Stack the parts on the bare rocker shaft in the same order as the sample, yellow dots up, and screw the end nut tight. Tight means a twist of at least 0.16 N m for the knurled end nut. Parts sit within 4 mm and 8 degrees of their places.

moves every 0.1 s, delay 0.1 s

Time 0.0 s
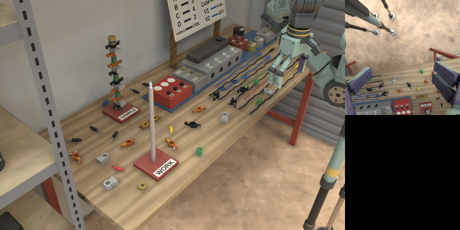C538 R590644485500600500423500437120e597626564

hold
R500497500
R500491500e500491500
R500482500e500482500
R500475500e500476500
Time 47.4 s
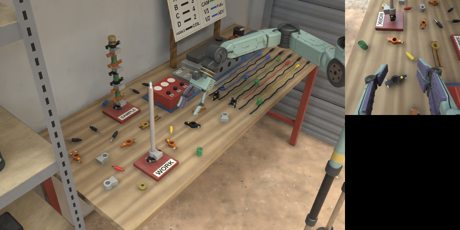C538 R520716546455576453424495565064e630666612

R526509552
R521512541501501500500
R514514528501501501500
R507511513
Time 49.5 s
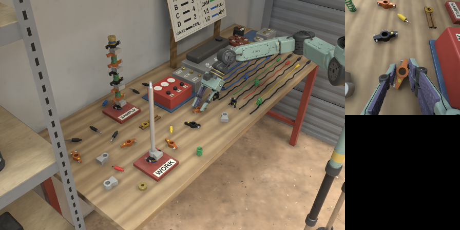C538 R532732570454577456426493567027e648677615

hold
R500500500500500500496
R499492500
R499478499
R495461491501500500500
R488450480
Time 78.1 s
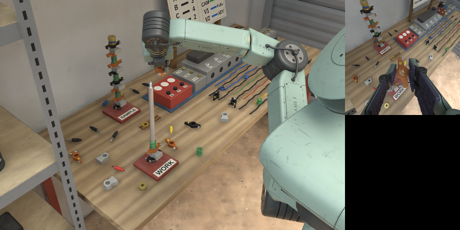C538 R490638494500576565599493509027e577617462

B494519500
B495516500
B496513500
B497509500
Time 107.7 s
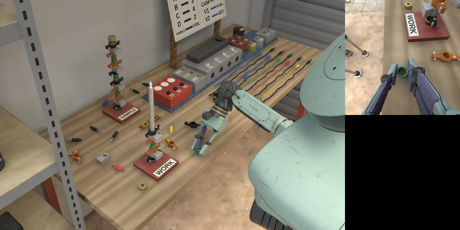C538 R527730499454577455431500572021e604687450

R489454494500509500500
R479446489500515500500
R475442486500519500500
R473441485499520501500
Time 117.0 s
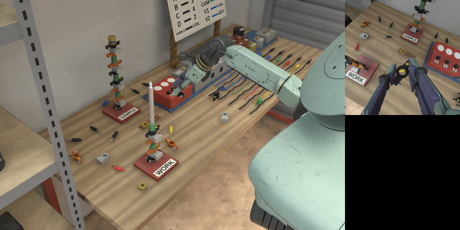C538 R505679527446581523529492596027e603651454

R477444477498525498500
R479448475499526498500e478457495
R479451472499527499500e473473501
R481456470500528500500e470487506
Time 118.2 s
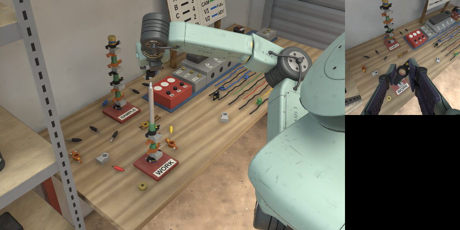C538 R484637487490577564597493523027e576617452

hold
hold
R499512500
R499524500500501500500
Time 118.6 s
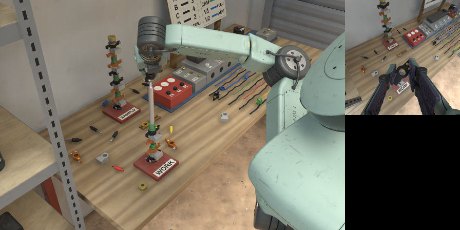C538 R484637486492576564598493521027e575616451

R500529501
R500527500500501500500
R500534500499506500500
R500542500500513500500
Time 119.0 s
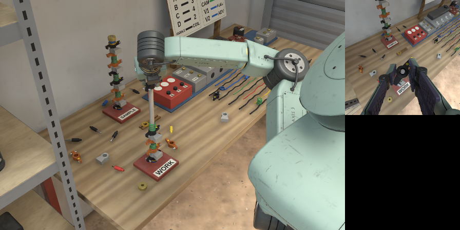C538 R483648486493576564598493519027e576620453

R500547500500516500500
R500549500500517500500
R500548500500516500500
R499545500500515500500e479520510
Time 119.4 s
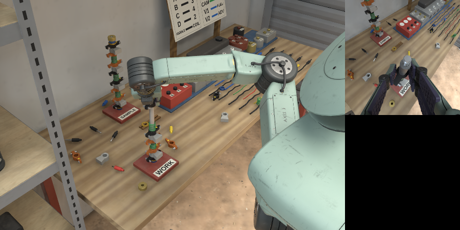C538 R483666486506576564600493499027e569624456

R500534499500510500500
R500523500
R500510500
hold
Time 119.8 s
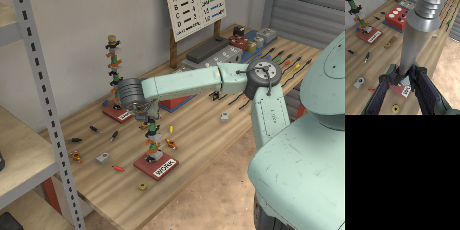C538 R483681486516576563598493484027e563631459

hold
hold
R500500500500500500518
hold
hold
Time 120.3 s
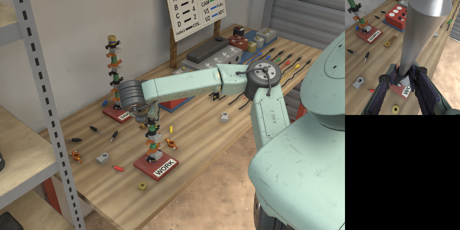C538 R483682486516576563599493484028e563631460

hold
hold
hold
R500494496
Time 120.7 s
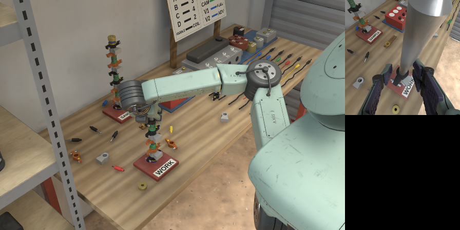C538 R483682486516576563598493484045e563631460

R498484489
R501479477500499500500
R508482465500497501500
R523488473500495501500
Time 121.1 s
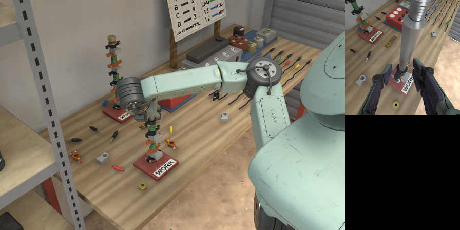C538 R483677481515576563599493485045e563628459

R542496497501494501500
R552506522501495501500
R553513535501496501500
R547518539
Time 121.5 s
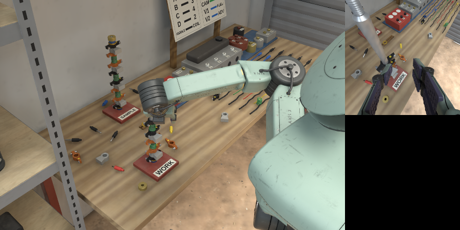C538 R497675478509575565600495492045e580627456

R543520541501499500500
R540523543501500500500
R539525545501501501500
R536525545501501501500
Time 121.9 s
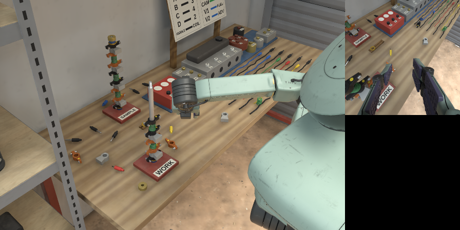C538 R515683495507575566600496495045e602635451

R535526546501501501500
R533527546501502501500
R532527547
R532528548501502501500
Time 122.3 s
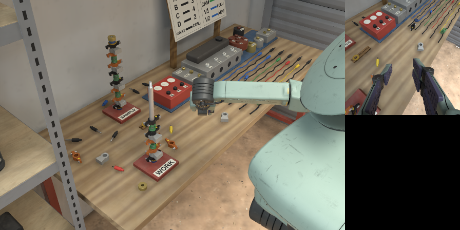C538 R530694513507575566600497493045e612643447

R532528548
R531529548500502501500
R530528548
R530529549499501501500
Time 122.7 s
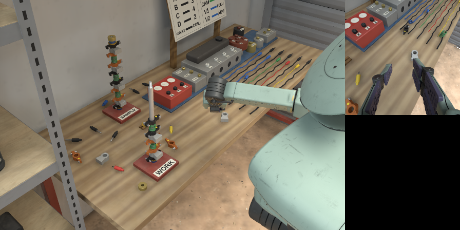C538 R543705533508575566600498490045e616652446

R531529549498500501500
R526527541
R521525531499499501500
R511518518
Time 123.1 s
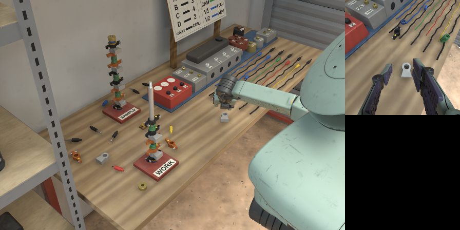C538 R556717552507576564599499490045e614660449

R504508508500500501500
hold
hold
hold
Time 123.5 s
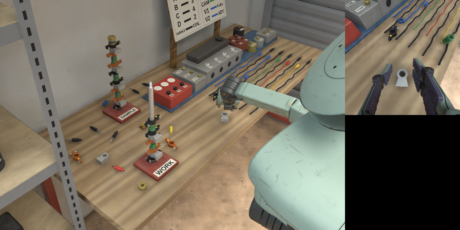C538 R558721556506577564600500490045e613663449

R500513500
R499525500
R499527500
R499518500501500500500
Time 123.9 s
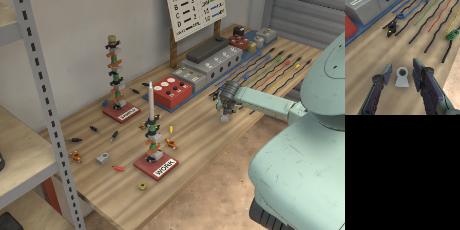C538 R558728557506577564600500490045e612666449

R500509500
R500504500
hold
hold
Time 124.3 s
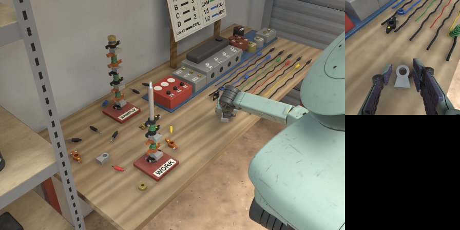C538 R558731557506576564600500490045e612669449

R500500500500500500480
hold
hold
hold
hold
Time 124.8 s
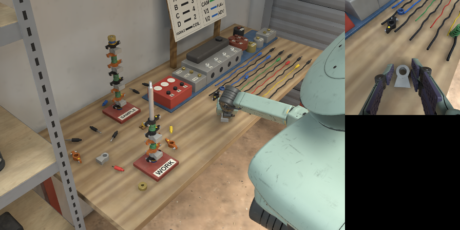C538 R558731557506576564600500490035e612669449

hold
hold
R500500500500500500494
R500498499
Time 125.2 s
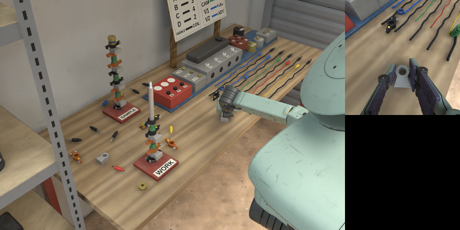C538 R558731557506576564600500490029e612669449

R500486499500499500500
R498471499500498500500
R490456495500494500500e505474499
R481447490500491500500e505469497
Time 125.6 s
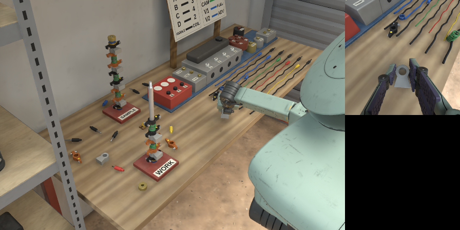C538 R558724556505576565600500492029e613666449

R473445484500488500500e504468496
R470448480500487500500
R467450476500486500500
R467451474500486500500
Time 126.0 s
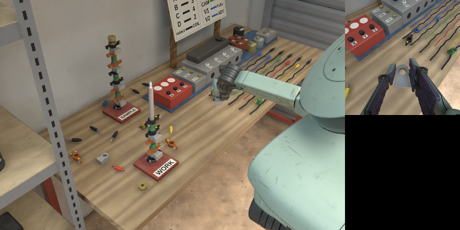C538 R547702549494576565600500509029e615654447

R466452471499486500500
R466455469499486500500
R466456467499486500500
R466458466499486500500
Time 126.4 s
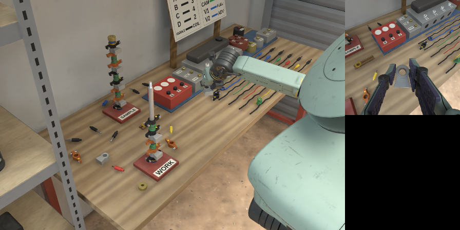C538 R533683537482576562596500529029e616644445

R467459466499487500500
R465459464500487501500
R465461463500487501500
R465462463499487500500
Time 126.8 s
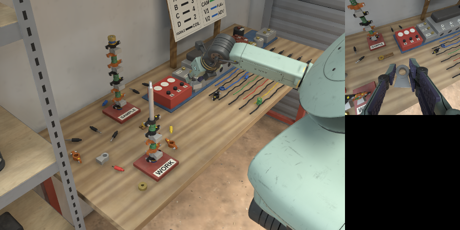C538 R519666522470576558589500546029e615636443

R465464462499488500500
R463464460499488500500
R462466460500488500500e483489508
R462468460500488500500e479499514
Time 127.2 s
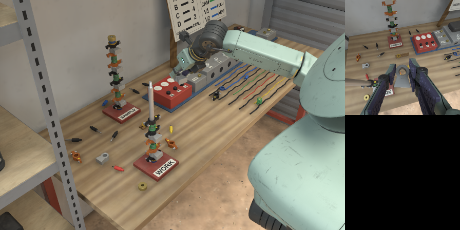C538 R504651506461577551580500560029e610629443

R462470460500487500500e477497513
R462473461500487500500e476492509
R469480468500489500500
R477489476500490501500
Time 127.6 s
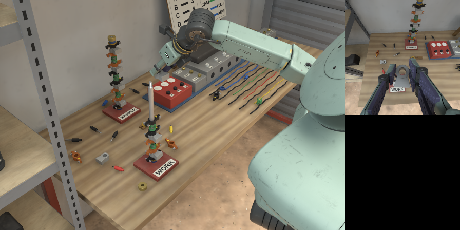C538 R489639490453577544568500574029e601626448

R489497489500493501500
R496500496
hold
hold
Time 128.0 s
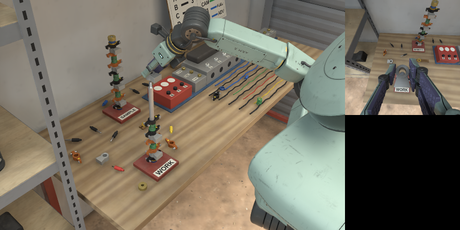C538 R484637486449576540562500579029e598626449

R500511500
R500522501
R499527501
R500528500
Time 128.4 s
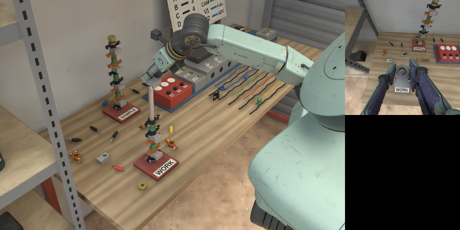C538 R484643486449576540562500579029e599628450

R500540500499501500500
R500554500
R500562500
R500560500500501500500
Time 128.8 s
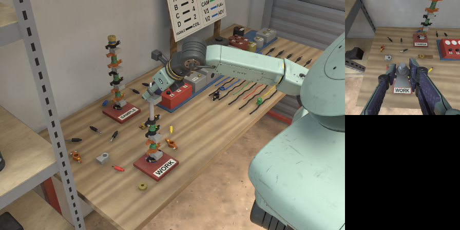C538 R484661486450577540563501578029e602635451

R500544499
R500526499
R500511500
R500503500
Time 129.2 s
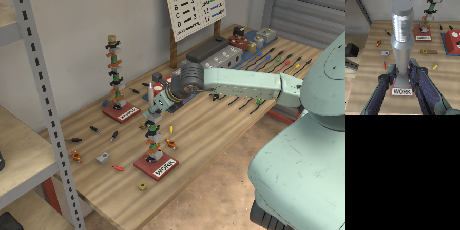C538 R484678486450577540563500577029e604643452

hold
hold
R500500500500500500516
hold
hold
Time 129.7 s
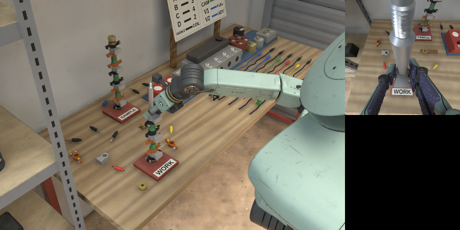C538 R484678486450577540563500577030e604643452

hold
hold
hold
R503494497
